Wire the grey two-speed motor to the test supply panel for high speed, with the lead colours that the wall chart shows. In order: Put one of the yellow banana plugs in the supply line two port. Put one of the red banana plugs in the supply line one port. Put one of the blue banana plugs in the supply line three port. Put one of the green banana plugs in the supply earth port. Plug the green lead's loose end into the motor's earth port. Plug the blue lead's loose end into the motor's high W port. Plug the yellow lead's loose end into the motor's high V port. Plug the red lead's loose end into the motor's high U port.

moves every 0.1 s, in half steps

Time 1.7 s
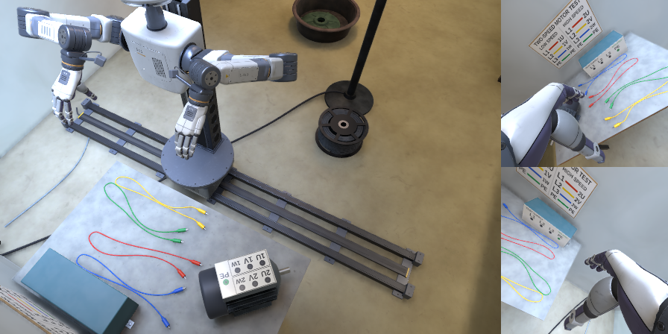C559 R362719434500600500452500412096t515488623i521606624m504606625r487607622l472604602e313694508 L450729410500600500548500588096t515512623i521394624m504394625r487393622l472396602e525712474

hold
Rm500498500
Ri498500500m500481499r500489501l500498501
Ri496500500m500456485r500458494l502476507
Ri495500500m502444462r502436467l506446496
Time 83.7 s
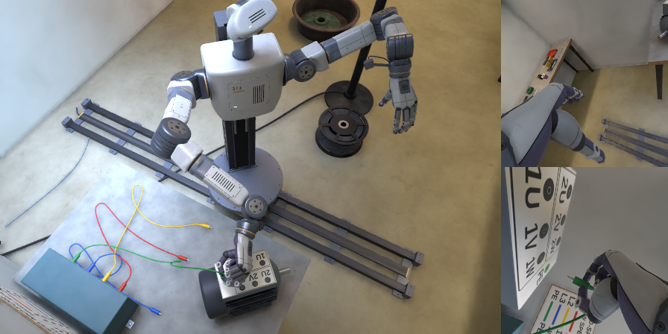C559 R476757309420533450552497415002t519534606i518557608m507545563r490543556l478542551e439714400 L612729433500600500475500597096t515512623i521394624m504394625r487393622l472396602e624712530

R502518501503500505500
R504530501505500506500
R504536501506500508500
R502534501
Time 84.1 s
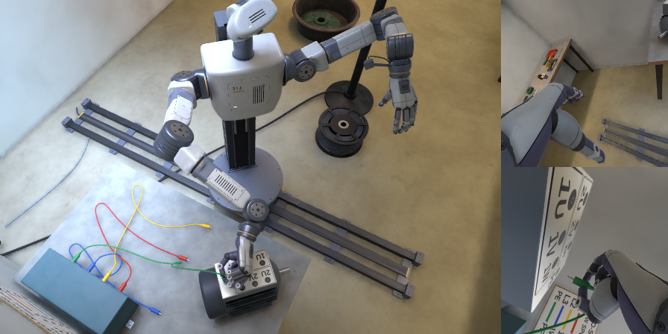C559 R477763309419531451552503415002t519534606i518557608m507545563r490543556l478542551e440716399 L612729433500600500475500597096t515512623i521394624m504394625r487393622l472396602e624712530

R502530501
R502522501
R502516501
R500512500
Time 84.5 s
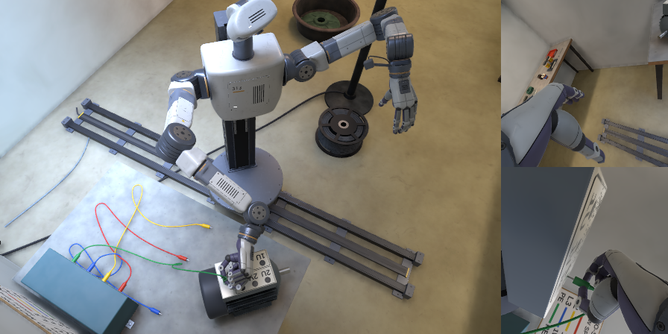C559 R477767309418531451552503415002t519534606i518557608m507545563r490543556l478542551e442718399 L612729433500600500475500597096t515512623i521394624m504394625r487393622l472396602e624712530

R500512500
R499512502
R502512501t501509496i502492496
R500510500t501510495i502490494
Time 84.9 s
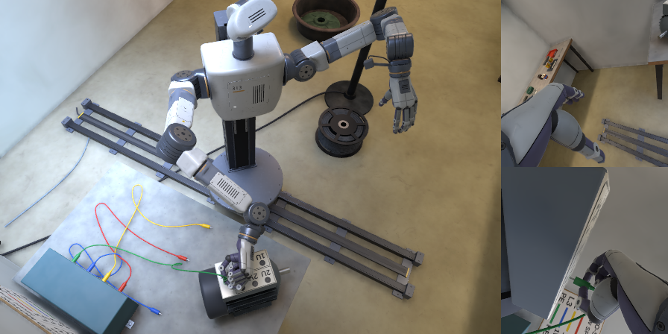C559 R477768309418531451552502415002t518534606i519557608m507545563r490543556l478542551e442719399 L612729433500600500475500597096t515512623i521394624m504394625r487393622l472396602e624712530

Rt501512494i502488493
Rt502514493i502487492
Rt502515492i503486492
Rt503516491i503484490
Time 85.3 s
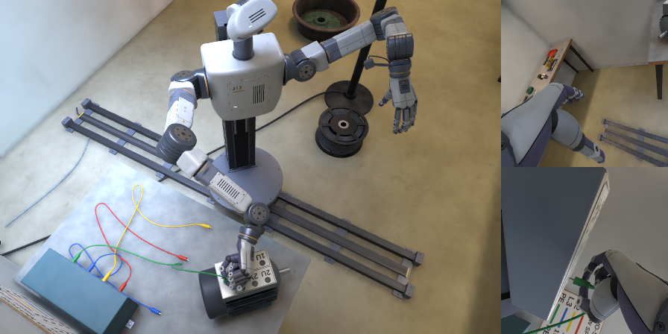C559 R477768309419531451552502415001t518535606i520557608m507545563r490543556l478542551e442719398 L612729433500600500475500597096t515512623i521394624m504394625r487393622l472396602e624713530

hold
hold
hold
R498510499
R498512501
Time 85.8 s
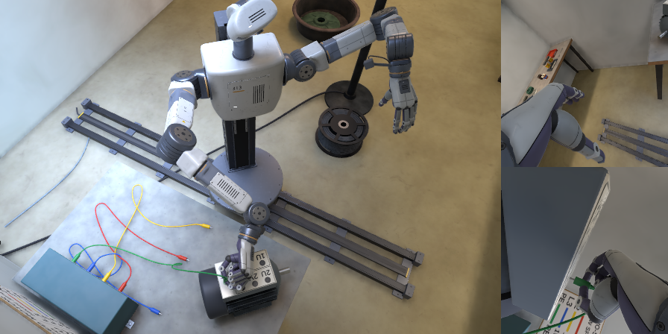C559 R477768309419531451552502415001t518535606i519557608m507545563r490543556l478542551e442719398 L612729433500600500475500597096t515512623i521394624m504394625r487393622l472396602e624713530

R498514501
hold
R498510499
R498510499
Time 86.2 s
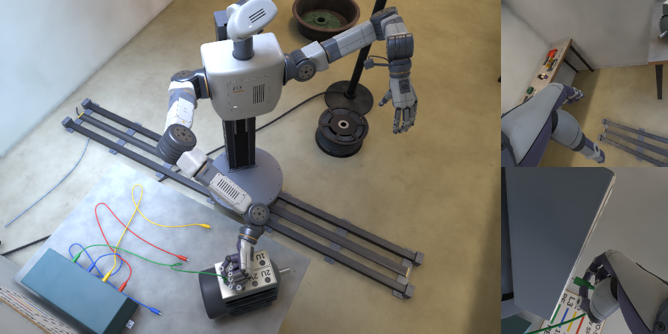C559 R477769309419531451552502415001t518535606i519557608m507545563r490543556l478542551e442720398 L612729433500600500475500597096t515512623i521394624m504394625r487393622l472396602e624712530

hold
hold
R498514499
R498520499
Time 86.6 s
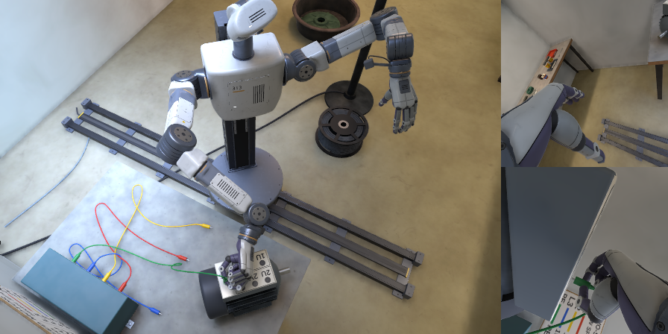C559 R477769309419531451552502415001t518535606i519557608m507545563r490543556l478542551e442720398 L612729433500600500475500597096t515512623i521394624m504394625r487393622l472396602e624712530

R498526499
R498530499
R496534499
R496534499
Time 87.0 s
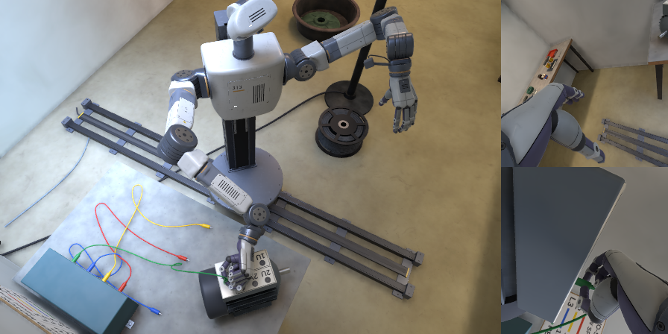C559 R477771309419531451552501415001t517536605i519558608m507545563r490543556l478542551e442721398 L612728433500600500475500597096t515512623i521394624m504394625r487393622l472396602e624712530

R496532499
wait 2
R496526499
hold
R496524499
R496520499
R496514499
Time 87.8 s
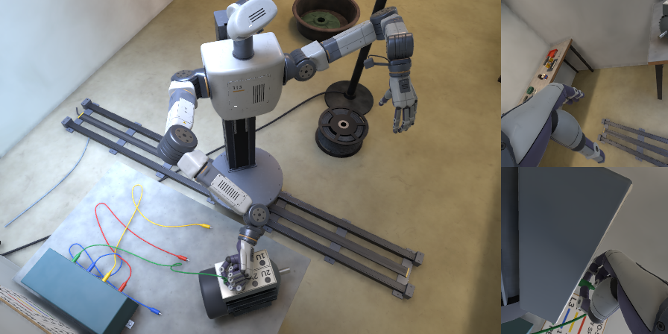C559 R477771309419531451552501415001t517536605i519558608m507545563r490543556l478542551e442721398 L612728433500600500475500597096t515512623i521394624m504394625r487393622l472396602e624713530

R496506499
R496502499t501508496i501491496
R498500499t499500500i500499500
R498498499t499498500i500502500
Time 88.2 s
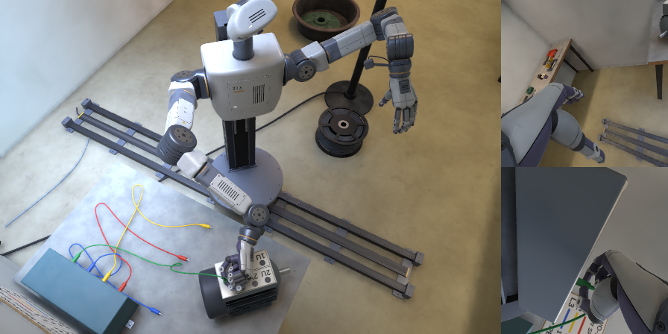C559 R477770309419531451552503415002t517535606i518558608m507545563r490543556l478542551e442720398 L612729433500600500475500597096t515512623i521394624m504394625r487393622l472396602e624713530

Rt499496501i500504500
R501498502t499494500i499507500m500499503r500499502l500499501
R510494507t500493500i499507499m500499507r500496504l501497503
R519486514499502498500t500490501i499511499m500498507r500498506l501498505
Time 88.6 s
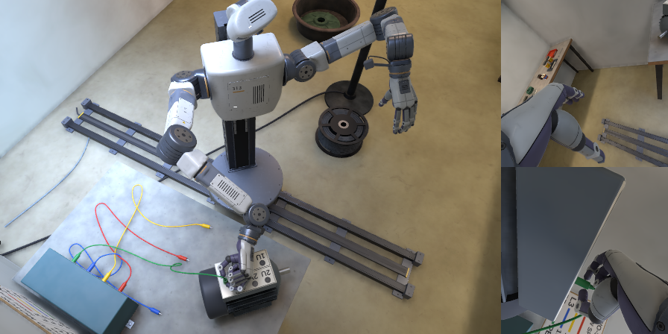C559 R477770310418531451552503415011t516529606i518565608m507544566r490542557l478541552e442720398 L612728433500600500475500597096t515512623i521394624m504394625r487393622l472396602e624712530

R524474518498506493500t499485506i498519507m500499507r500499503l500499503
R519464520495514488500t499483514i498522517m499500505r500501505l500501504
R511454520493520481500t499484515l500500503
R497446518489524476500l500500503
